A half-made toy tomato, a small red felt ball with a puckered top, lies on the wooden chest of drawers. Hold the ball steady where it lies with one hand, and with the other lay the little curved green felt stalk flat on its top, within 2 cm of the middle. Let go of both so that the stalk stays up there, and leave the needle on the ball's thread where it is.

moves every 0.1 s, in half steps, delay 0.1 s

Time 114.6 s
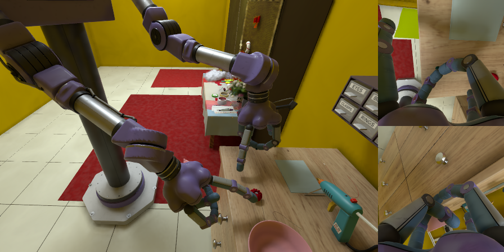C536 R521618312563577486577436499056t500534622i507500666m500609679r493500666 L563606363517597485571478433000t500507663i621500675m500492663r379500675

hold
hold
hold
hold
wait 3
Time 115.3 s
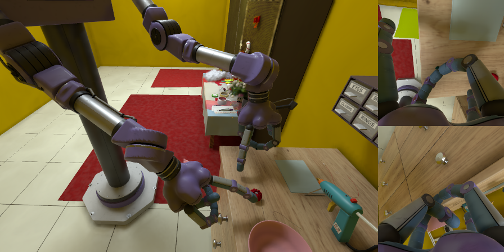C536 R521618312563577486577436499056t500534622i507500666m500609679r493500666 L563606363516597485571478433000t500507663i621500675m500492663r379500675

hold
hold
hold
hold
hold
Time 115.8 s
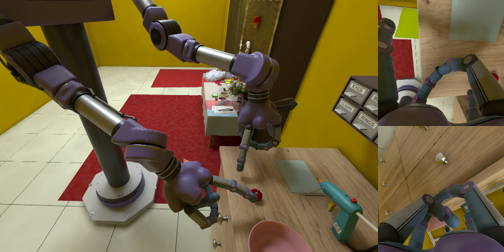C536 R521618312563577486577436499056t500534622i507500666m500609679r493500666 L563606363516597485571478433000t500507663i621500675m500492663r379500675

hold
hold
hold
hold
hold
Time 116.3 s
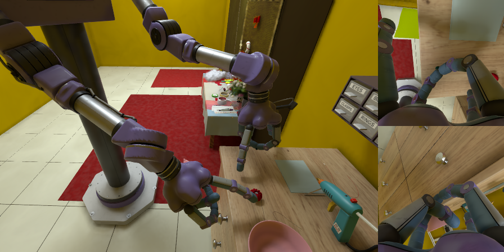C536 R521618312563577486577436499056t500534622i507500666m500609679r493500666 L563606363516597485571478433000t500507663i621500675m500492663r379500675

hold
hold
hold
hold
hold
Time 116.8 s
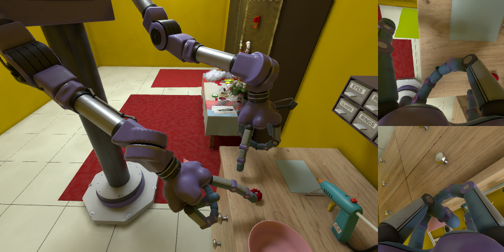C536 R521618312563577486577436499056t500534622i507500666m500609679r493500666 L563606363516597485571478433000t500507662i621500675m500492663r379500675

hold
hold
hold
hold
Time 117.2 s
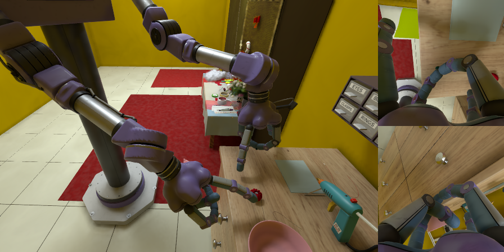C536 R521618312563577486577436499056t500534622i507500666m500609679r493500666 L563606363516597485571478433000t500507662i621500675m500492663r379500675

hold
hold
hold
hold
hold
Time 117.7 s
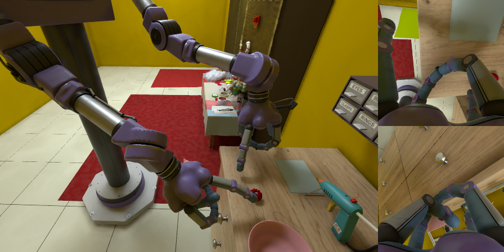C536 R521618312563577486577436499056t500534622i507500666m500609679r493500666 L563606363516597485571478433000t500507662i621500675m500492663r379500675

hold
hold
hold
hold
hold
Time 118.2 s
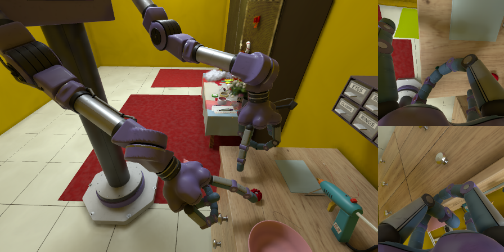C536 R521618312563577486577436499056t500534622i507500666m500609679r493500666 L563606363516597485571478433000t500507662i621500675m500492663r379500675

hold
hold
hold
hold
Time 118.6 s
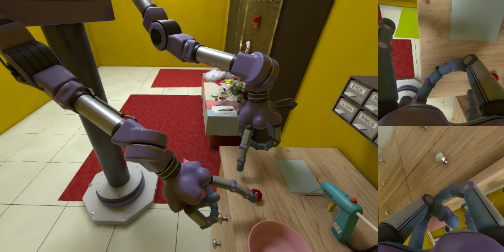C536 R521618312563577486577436499056t500534622i507500666m500609679r493500666 L563606363516597485571478433000t500507662i621500675m500492663r379500675

hold
hold
hold
hold
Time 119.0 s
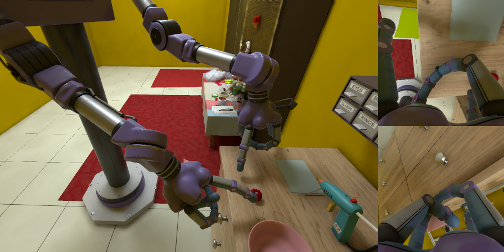C536 R521618312563577486577436499056t500534622i507500666m500609679r493500666 L563606363516597485571478433000t500507662i621500675m500492663r379500675

hold
hold
hold
hold
hold
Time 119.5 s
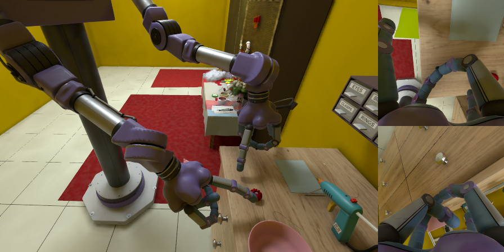C536 R521618312563577486577436499056t500534622i507500666m500609679r493500666 L563606363516597485571478433000t500507662i621500675m500492663r379500675

hold
hold
hold
hold
hold
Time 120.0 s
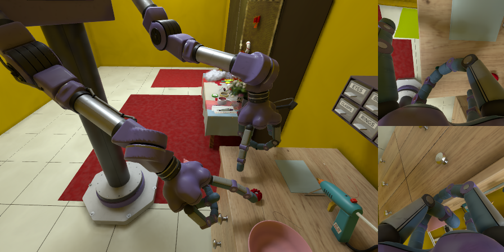C536 R521618312563577486577436499056t500534622i507500666m500609679r493500666 L563606363516597485571478433000t500507662i621500675m500492663r379500675

hold
hold
hold
hold
hold
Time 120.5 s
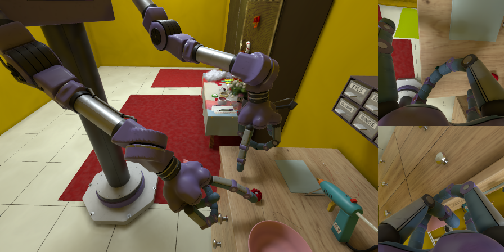C536 R521618312563577486577436499056t500534622i507500666m500609679r493500666 L563606363516597485571478433000t500507662i621500675m500492663r379500675

hold
hold
hold
hold
hold
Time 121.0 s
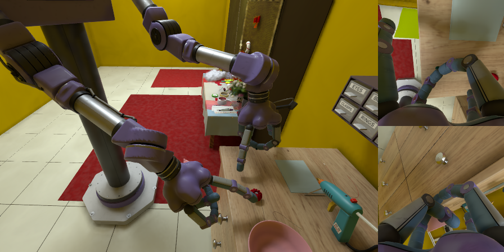C536 R521618312563577486577436499056t500534622i507500666m500609679r493500666 L563606363516597485571478433000t500507662i621500675m500492663r379500675

hold
hold
hold
hold
hold
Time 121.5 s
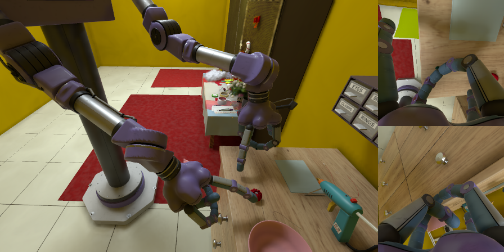C536 R521618312563577486577436499056t500534622i507500666m500609679r493500666 L563606363516597485571478433000t500507662i621500675m500492663r379500675

hold
hold
hold
hold
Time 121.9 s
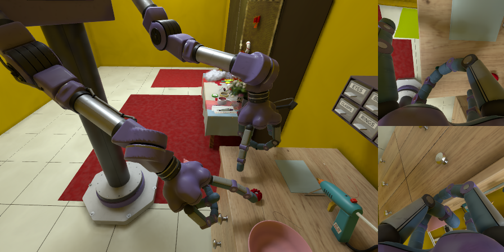C536 R521618312563577486577436499056t500534622i507500666m500609679r493500666 L563606363516597485571478433000t500507662i621500675m500492663r379500675

hold
hold
hold
hold
hold
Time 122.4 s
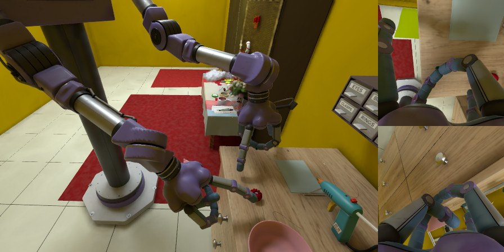C536 R521618312563577486577436499056t500534622i507500666m500609679r493500666 L563606363516597485571478433000t500507662i621500675m500492663r379500675

hold
hold
hold
hold
hold
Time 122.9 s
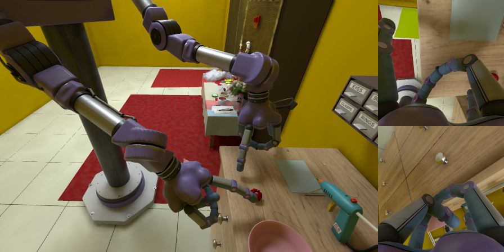C536 R521618312563577486577436499056t500534622i507500666m500609679r493500666 L563606363516597485571478433000t500507662i621500675m500492663r379500675

hold
hold
hold
hold
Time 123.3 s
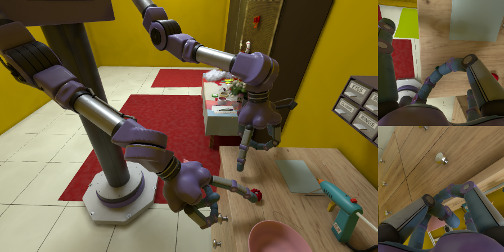C536 R521618312563577486577436499056t500534622i507500666m500609679r493500666 L563606363516597485571478433000t500507662i621500675m500492663r379500675

hold
hold
hold
hold
hold
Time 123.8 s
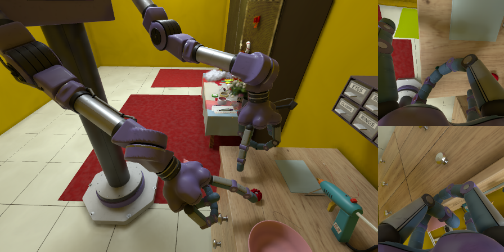C536 R521618312563577486577436499056t500534622i507500666m500609679r493500666 L563606363516597485571478433000t500507662i621500675m500492663r379500675

hold
hold
hold
hold
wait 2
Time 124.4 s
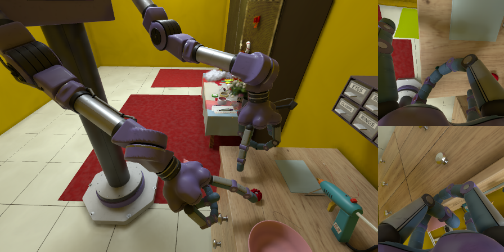C536 R521618312563577486577436499056t500534622i507500666m500609679r493500666 L563606363516597485571478433000t500507662i621500675m500492663r379500675

hold
hold
hold
hold
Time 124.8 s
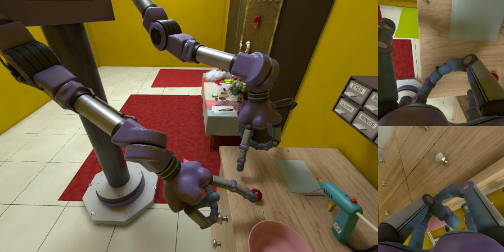C536 R521618312563577486577436499056t500534622i507500666m500609679r493500666 L563606363516597485571478433000t500507662i621500675m500492663r379500675

hold
R504502501
R509506504
R511508506
R509510506
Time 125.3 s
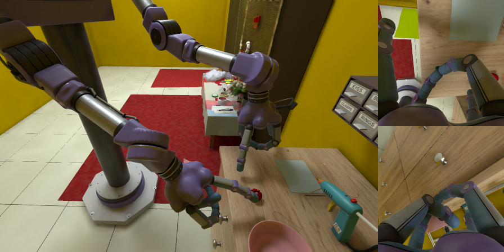C536 R522619313563577487577436500056t500534622i507500666m500609679r493500666 L563606363516597485571478433000t500507662i621500675m500492663r379500675

R512514510
R513520514
R510516510
R506512507
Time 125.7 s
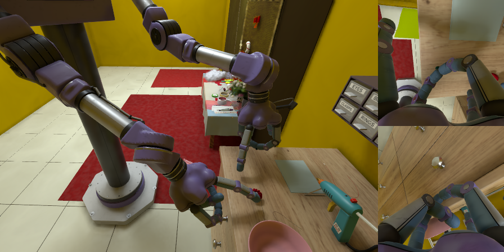C536 R525622314563577486577436499056t500534622i507500666m500609679r493500666 L563606363517597485571478433000t500507662i621500675m500492663r379500675

R503508505
R501506504
R501506504
hold
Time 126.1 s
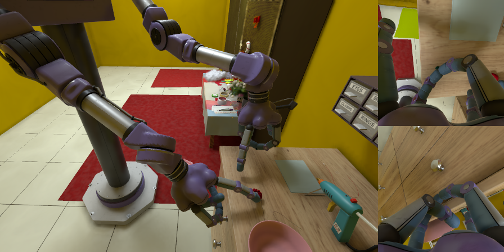C536 R525624316563576486577436500056t500534622i507500666m500609679r493500666 L563606363516597485571478433000t500507662i621500675m500492663r379500675

hold
R500500500
hold
hold
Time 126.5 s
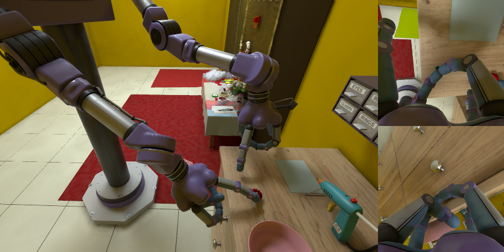C536 R525624316563577486577436500056t500534622i507500666m500609679r493500666 L563606363516597485571478433000t500507662i621500675m500492663r379500675

hold
hold
hold
hold
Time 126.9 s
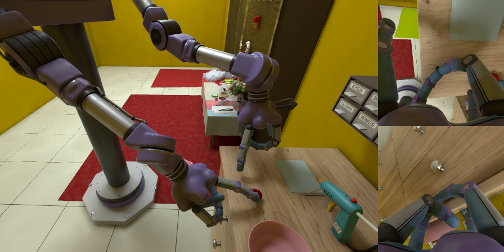C536 R526624316563577486577436500056t500534622i507500666m500609679r493500666 L563606363516597485571478433000t500507662i621500675m500492663r379500675

hold
hold
hold
hold
hold
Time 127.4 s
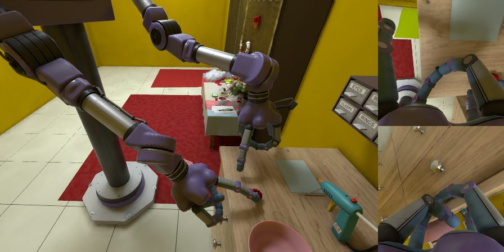C536 R526624316563577486577436499056t500534622i507500666m500609679r493500666 L563606363516597485571478433000t500507662i621500675m500492663r379500675

hold
hold
hold
hold
hold
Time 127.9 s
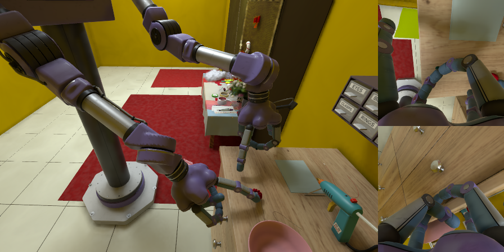C536 R526624316563577486577436499056t500534622i507500666m500609679r493500666 L563606363516597485571478433000t500507662i621500675m500492663r379500675

hold
hold
hold
hold
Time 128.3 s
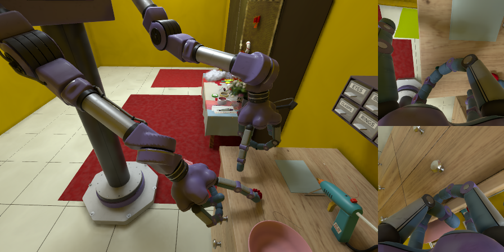C536 R525624316563577486577436499056t500534622i507500666m500609679r493500666 L563606363516597485571478433000t500507662i621500675m500492663r379500675

hold
hold
hold
hold
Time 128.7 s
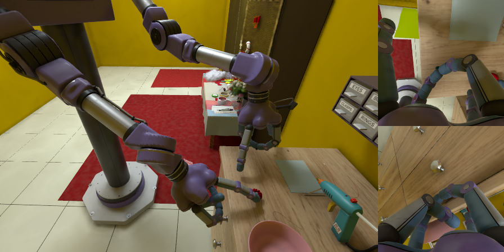C536 R526624316563577486577436499056t500534622i507500666m500609679r493500666 L563606363516597485571478433000t500507662i621500675m500492663r379500675

hold
hold
hold
hold
hold
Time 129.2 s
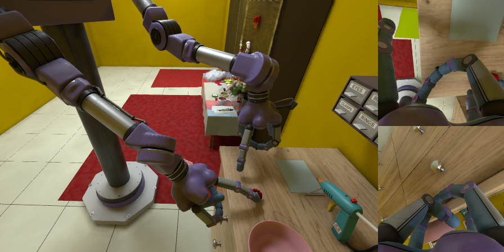C536 R526624316563577486577436499056t500534622i507500666m500609679r493500666 L563606363516597485571478433000t500507662i621500675m500492663r379500675

hold
hold
hold
hold
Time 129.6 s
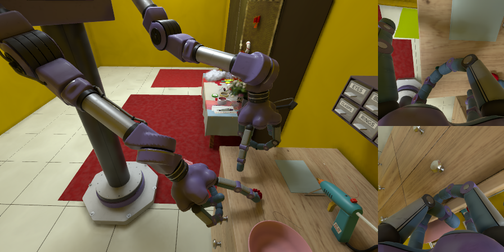C536 R526624316563577486577436499056t500534622i507500666m500609679r493500666 L563606363516597485571478433000t500507662i621500675m500492663r379500675

hold
hold
hold
hold
hold
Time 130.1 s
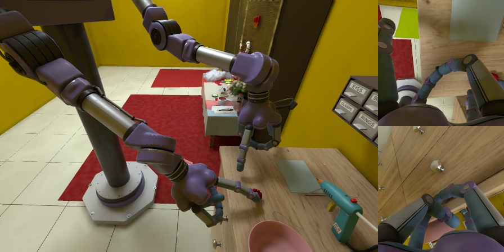C536 R526624316563577486577436499056t500534622i507500666m500609679r493500666 L563606363516597485571478433000t500507662i621500675m500492663r379500675

hold
hold
hold
hold
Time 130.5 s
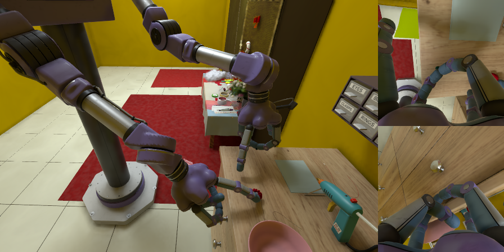C536 R526624316563577486577436499056t500534622i507500666m500609679r493500666 L563606363516597485571478433000t500507662i621500675m500492663r379500675

hold
hold
hold
hold
hold
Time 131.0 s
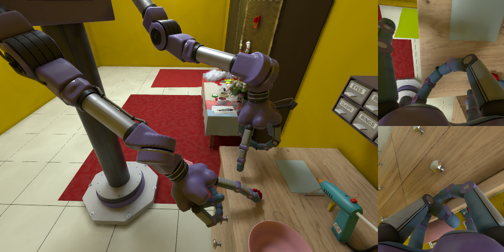C536 R526624316563577486577436499056t500534622i507500666m500609679r493500666 L563606363516597485571478433000t500507662i621500675m500492663r379500675

hold
hold
hold
hold
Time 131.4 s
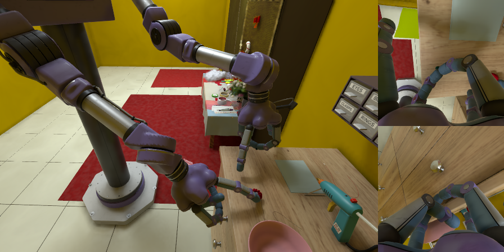C536 R526624316563577486577436499056t500534622i507500666m500609679r493500666 L563606363516597485571478433000t500507662i621500675m500492663r379500675

hold
hold
hold
hold
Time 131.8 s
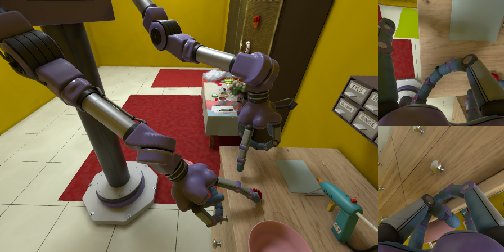C536 R526624316563577486577436499056t500534622i507500666m500609679r493500666 L563606363516597485571478433000t500507662i621500675m500492663r379500675

hold
hold
hold
hold
hold
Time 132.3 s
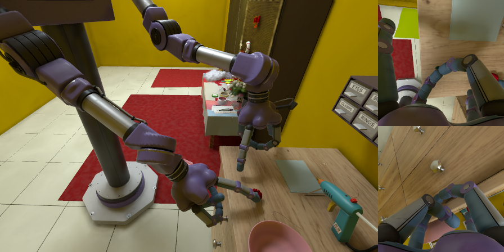C536 R526624316563577486577436499056t500534622i507500666m500609679r493500666 L563606363516597485571478433000t500507662i621500675m500492663r379500675

hold
hold
hold
hold
hold
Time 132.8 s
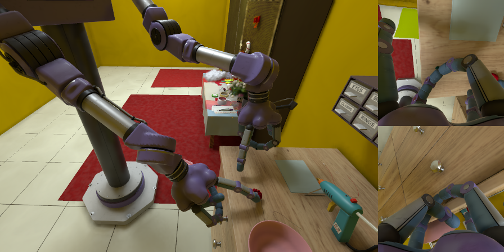C536 R526624316563577486577436499056t500534622i507500666m500609679r493500666 L563606363516597485571478433000t500507662i621500675m500492663r379500675

hold
hold
hold
hold
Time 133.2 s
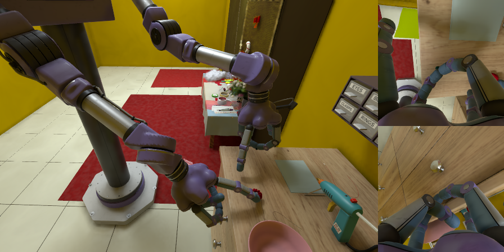C536 R526624316563577486577436499056t500534622i507500666m500609679r493500666 L563606363516597485571478433000t500507662i621500675m500492663r379500675

hold
hold
R500502502
hold
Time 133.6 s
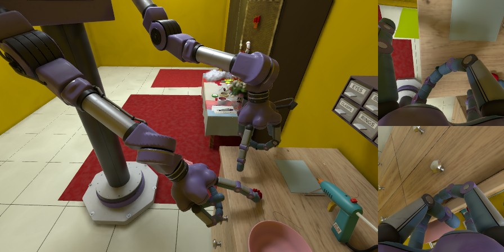C536 R526624316563577486577436499056t500534622i507500666m500609679r493500666 L563606363516597485571478433000t500507662i621500675m500492663r379500675

R500502502
hold
R500502500
hold
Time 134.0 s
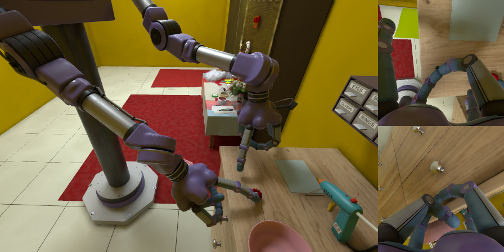C536 R526625316563577486577436499056t500534622i507500666m500609679r493500666 L563606363516597485571478433000t500507662i621500675m500492663r379500675

hold
hold
hold
hold
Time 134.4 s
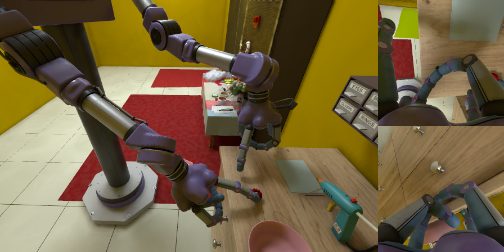C536 R526625316563576486577436499056t500534622i507500666m500609679r493500666 L563606363516597485571478433000t500507662i621500675m500492663r379500675

hold
hold
hold
hold
hold
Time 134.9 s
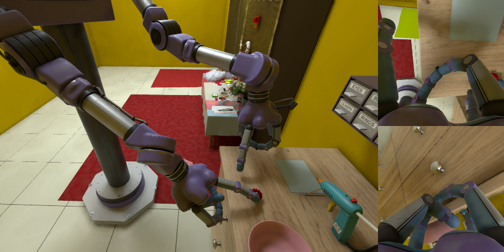C536 R526625316563577486577436499056t500534622i507500666m500609679r493500666 L563606363516597485571478433000t500507662i621500675m500492663r379500675

hold
hold
hold
hold
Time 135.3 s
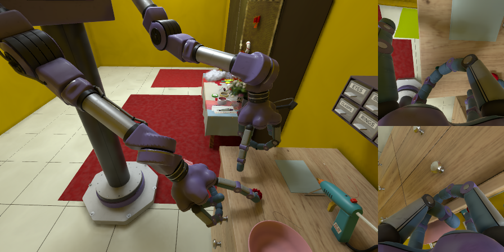C536 R526625316563577486577436499056t500534622i507500666m500609679r493500666 L563606363516597485571478433000t500507662i621500675m500492663r379500675

hold
hold
hold
hold
hold
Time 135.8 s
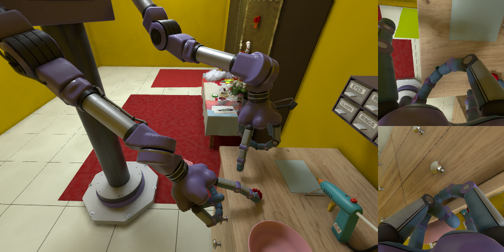C536 R526625316563577486577436499056t500534622i507500666m500609679r493500666 L563606363516597485571478433000t500507662i621500675m500492663r379500675

hold
hold
hold
hold
